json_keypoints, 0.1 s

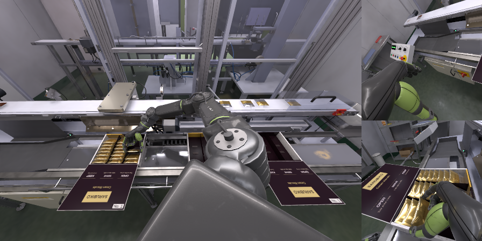R 470 -207 56, -41 60 -69, 83 56 -1, 46, tips 15 3 124, 15 85 125, 6 44 69, -10 41 61, -22 40 55. L 450 253 360, 0 0 -100, -100 0 0, 96, tips 15 12 123, 21 -106 124, 4 -106 125, -13 -107 122, -28 -104 102. Base. Head -56 45. Camera 68 -68 624, 39 -59 -71, -83 -56 0
{"right": {"points": [519.5, -279.1, 138.2, 443.0, -225.2, 56.3, 497.8, -188.6, 55.6], "thumb": [14.7, 3.4, 124.1], "index": [15.1, 85.2, 125.2], "middle": [6.4, 43.5, 68.7], "ring": [-10.3, 41.0, 60.9], "little": [-21.5, 40.2, 54.8]}, "left": {"points": [450.2, 253.5, 479.6, 391.9, 253.4, 359.7, 507.9, 253.4, 359.5], "thumb": [15.1, 12.0, 123.1], "index": [21.1, -105.7, 124.2], "middle": [4.0, -106.2, 125.3], "ring": [-12.5, -106.9, 121.5], "little": [-28.1, -104.4, 102.2]}, "base": [0.0, 0.0, 0.000], "head": [-0.976, 0.785]}

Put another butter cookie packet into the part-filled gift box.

{"right": {"points": [519.5, -279.6, 135.4, 449.1, -221.6, 53.3, 491.7, -193.2, 52.8], "thumb": [14.7, 5.4, 124.2], "index": [15.1, 83.2, 125.2], "middle": [6.4, 43.5, 69.0], "ring": [-10.5, 41.3, 60.9], "little": [-21.1, 40.2, 54.7]}, "left": {"points": [450.1, 253.3, 479.7, 391.9, 253.2, 359.8, 507.9, 253.2, 359.5]}, "base": [0.1, 0.0, 0.000], "head": [-0.973, 0.785]}
